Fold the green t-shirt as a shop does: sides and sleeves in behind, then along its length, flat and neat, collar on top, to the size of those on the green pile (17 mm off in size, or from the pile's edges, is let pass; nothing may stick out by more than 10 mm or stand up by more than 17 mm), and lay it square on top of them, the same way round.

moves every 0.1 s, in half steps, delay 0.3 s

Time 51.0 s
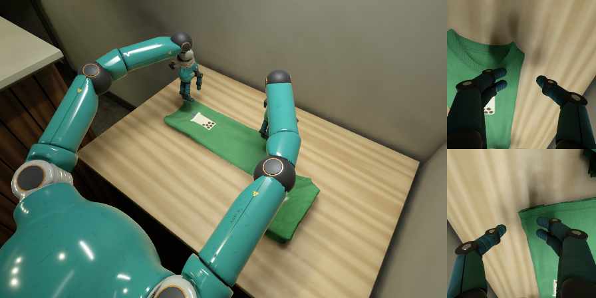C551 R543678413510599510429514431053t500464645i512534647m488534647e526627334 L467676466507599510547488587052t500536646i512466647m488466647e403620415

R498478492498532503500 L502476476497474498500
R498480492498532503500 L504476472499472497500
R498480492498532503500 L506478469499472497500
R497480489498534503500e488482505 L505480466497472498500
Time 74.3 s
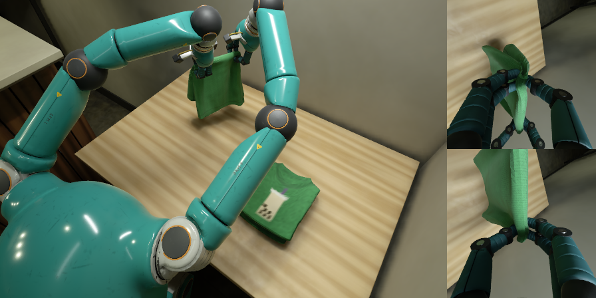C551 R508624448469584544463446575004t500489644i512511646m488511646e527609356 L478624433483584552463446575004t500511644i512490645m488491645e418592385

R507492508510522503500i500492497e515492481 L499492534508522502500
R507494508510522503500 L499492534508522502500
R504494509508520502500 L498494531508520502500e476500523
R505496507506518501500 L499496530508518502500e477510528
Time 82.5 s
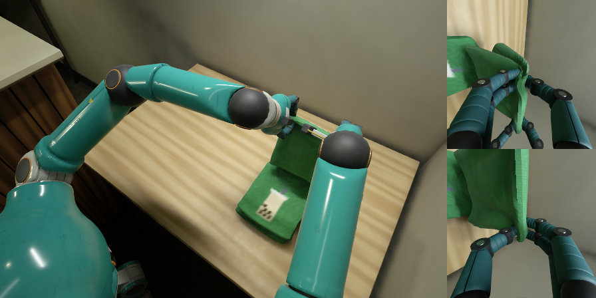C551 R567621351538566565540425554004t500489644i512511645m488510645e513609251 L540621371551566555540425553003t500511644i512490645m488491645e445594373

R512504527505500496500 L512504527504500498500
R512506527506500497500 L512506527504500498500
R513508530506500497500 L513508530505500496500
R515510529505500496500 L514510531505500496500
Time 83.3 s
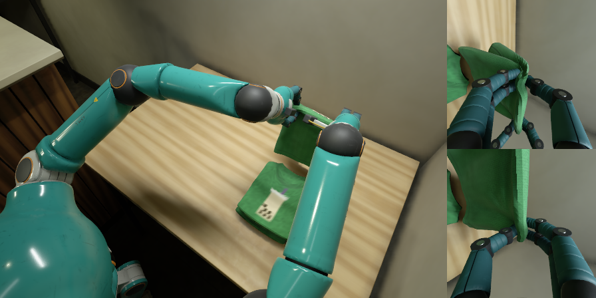C551 R572623364541560569535420548004t500489644i512511645m488510645e513613261 L545623384554560559536420548003t500511644i512490645m488491645e445597377

R508514514 L508516514
R504514509501500498500 L505518507
R502516505e500502496 L501516503
R500518500 L500516500
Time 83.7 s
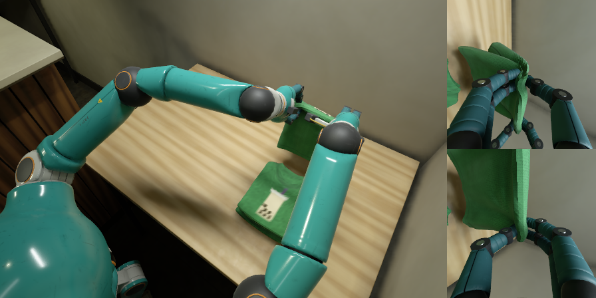C551 R574626369542557570534418546004t500490644i512511645m488510645e513616267 L548626389555557561534418546003t500511644i512490645m488491645e446600379

R499518497 L498518499
R501520498499500502500 L498520499499500502500
R501520498 L500518500
R498516499 L501516498
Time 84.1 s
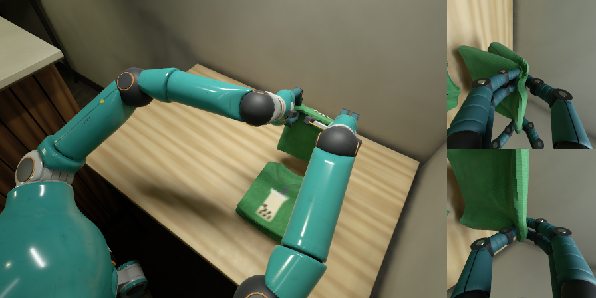C551 R575630370542557571534418546004t500490644i512511645m488510645e513617267 L548630390555557561534418546003t500511644i512490645m488491645e446601380

R499512497 L499514497
R498510499497500501500 L498510499497500501500
hold
R499502502
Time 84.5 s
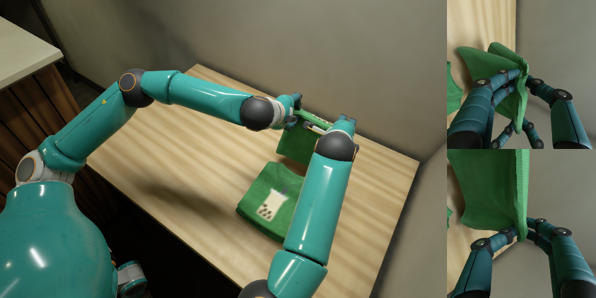C551 R575633370542558570534418547004t500490644i512511645m488510645e514618266 L548633390555558561535418546003t500511644i512490645m488491645e446603381

L500500500
hold
hold
hold
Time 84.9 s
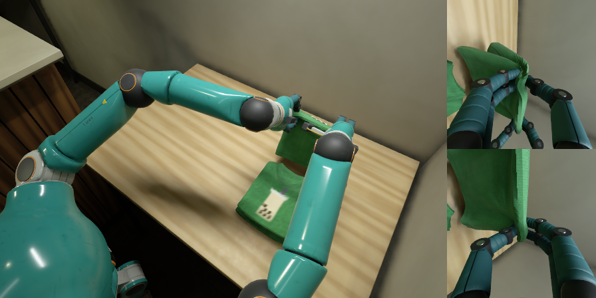C551 R575635370542559570535419548004t500490644i512511645m488510645e514619266 L548635389554559560535419547003t500511644i512490645m488491645e446603382

hold
hold
hold
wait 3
R498500496 L498500496
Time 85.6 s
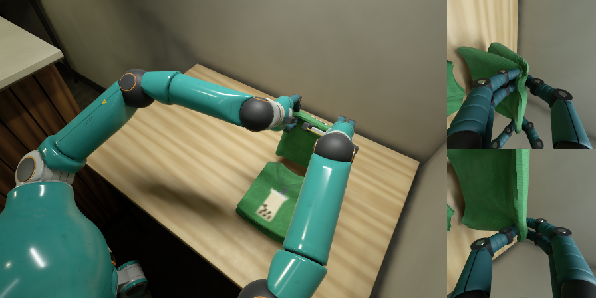C551 R575635370542559570535419548004t500490644i512511645m488510645e514619266 L548635389554559560535419547003t500511644i512490645m488491645e446603382

R495500493 L495500493
R494500490499500502500 L492500491
R491502488 L491500488499500502500
R490502485499500502500 L489502487
R488502484497500501500 L488502484496500502500
R488502481496500502500 L488502481
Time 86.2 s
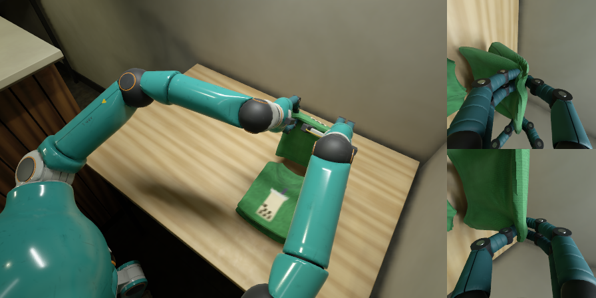C551 R574635368541559569535419548004t500490644i512511645m488510645e514618264 L547635388554559560535419547003t500511644i512490645m488491645e446603382

R486502480496500502500 L488502481496500502500
R486502480498500503500 L486504480e496488495
R484504479496500502500 L484504479496500502500
R483504477495500504500 L483504477495500504500
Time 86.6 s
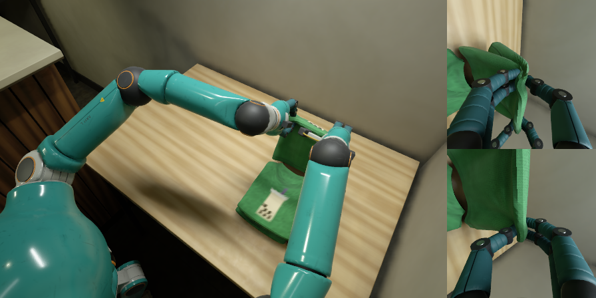C551 R571635365541561568536421549004t500490644i512511645m488510645e515618260 L544635385554560559536420549003t500511644i512490645m488491645e445602382

R483506477495500504500 L482506476494500506500
R483506477495500504500 L482508476495500504500
R482508476493500505500e497486480 L483508477494500503500
R482508476493500505500 L483508477493500505500
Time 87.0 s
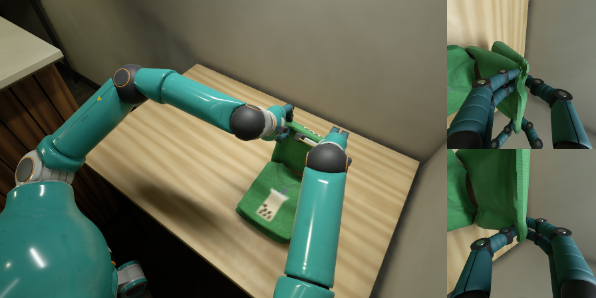C551 R568636360539563567537423551004t500489644i512511645m488510645e516617255 L541636380552563557538423551003t500511644i512490645m488491645e444600382

R482510476495500504500 L482510476494500506500
R483512477495500504500 L482512476495500504500
R485514478495500504500 L485512478495500504500
R484514479495500504500 L484514479495500504500
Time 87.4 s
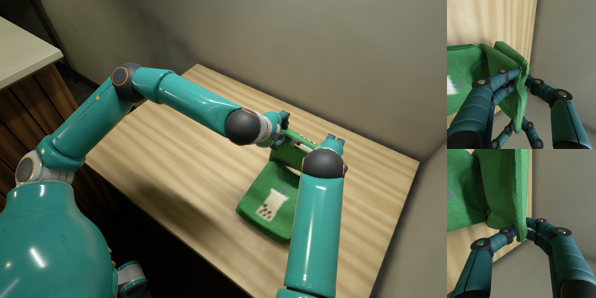C551 R564638355538567564540426554004t500489644i512511645m488510645e516615250 L537638375550567554540426554003t500511644i512490645m488491645e443599382

R484516479494498503500 L484516479495500504500
R486518480493500505500 L486518480494500503500
R486518480495500504500 L488518481494500503500
R487518483495500504500 L487518483
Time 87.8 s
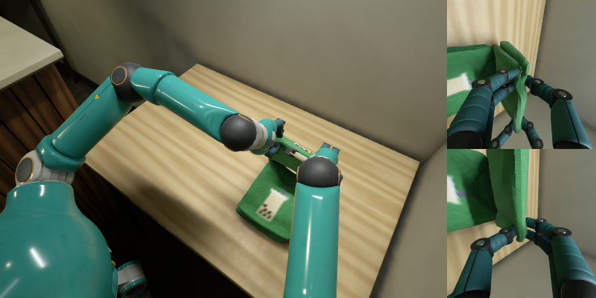C551 R560641350536570562542429557004t500489644i512511645m488510645e516615245 L533641370548571552543430557003t500511644i512490645m488491645e443599382

R488518484495500504500 L488518484496500502500
R488518484 L488518484495500504500
R490518485496500502500 L489518487
R491518488496500502500 L491516488498500503500
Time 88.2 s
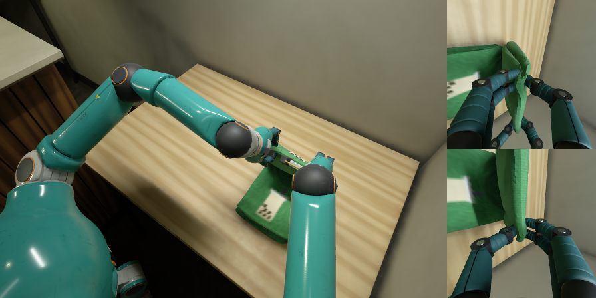C551 R557645346533574559544433560004t500489644i512511645m488510645e516616241 L530645366546574549544433559003t500511644i512490645m488491645e443599382

R493516489496500502500 L493516489496500502500
R494516490 L494516490
R493514492499500502500 L495514493
R494512494499500502500 L494510494499500502500
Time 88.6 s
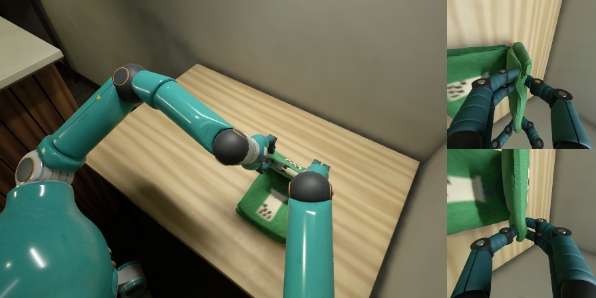C551 R555649343532576557545435561004t500489644i512511645m488510645e516616239 L528649363545576548546435561003t500511644i512490645m488491645e444600382

R498506496499500502500 L496508495
R499504497
hold
hold
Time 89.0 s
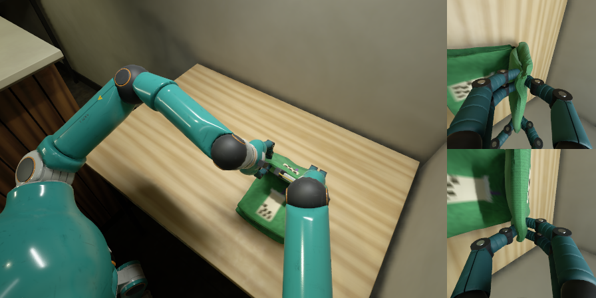C551 R553652341531577556546436562004t500489644i512511645m488510645e516617237 L527652361544577546546436562003t500511644i512490645m488491645e444601383

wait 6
R498502499 L498504496
R496506495497500501500 L496508495497500501500
R495512493 L495512493
R493514492496500502500 L495512493496500502500
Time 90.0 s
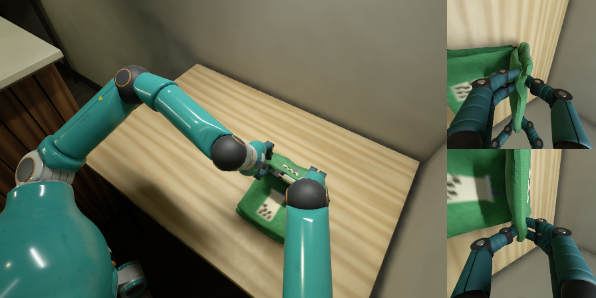C551 R553652341531577556546437562004t500489644i512511645m488510645e516618237 L526652361544577546546437562003t500511644i512490645m488491645e444601383

R493516489 L493516489496500502500
R493518489496500502500e498496492 L493518489496500502500
R491520488495500504500 L491518488495500504500
R489518487495500504500 L489518487495500504500e501500498
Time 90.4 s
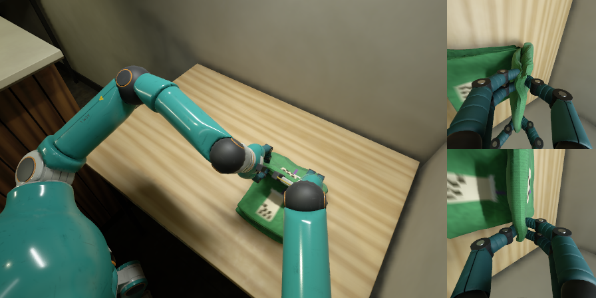C551 R552654339530578554547438563004t500489644i512511645m488510645e516618236 L525654359543578545547438563003t500511644i512490645m488491645e445602383

R490522485494500506500 L490522485495500504500e501500498
R488522484494500506500 L489522482494500503500
R488522484493500505500 L488524484493500505500
R488522484493500505500 L488522484493500505500
